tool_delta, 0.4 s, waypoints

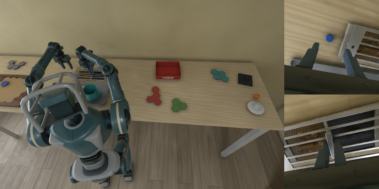R -465 890 887, 1 100 4, 99 0 -11, 11. L -653 858 906, 0 100 3, 100 0 -10, 54. Base. Camera 954, -4 81 58, 100 5 0

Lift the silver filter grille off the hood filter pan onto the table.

R532658486499499544489 L492621524500500500506 B500500500
